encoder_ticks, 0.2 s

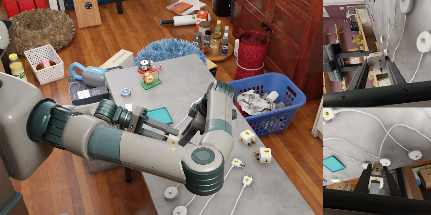R joints 44 96 -46 113 120 -84 -86, 380 -484 138, -8 44 -90, -98 -21 -1, 31. L joints 41 -15 -75 105 18 -53 112, 371 -445 137, 20 -94 -29, -5 29 -96, 44. Torso joints 641. Camera -546 -887 1151, 67 35 -65, 45 -89 -2
2546,3145,1529,3334,3411,1097,1069,31,2518,1877,1190,3240,2250,1447,3328,44,641

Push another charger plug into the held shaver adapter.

2546,3145,1527,3331,3415,1099,1065,19,2515,1879,1190,3240,2248,1452,3327,32,641
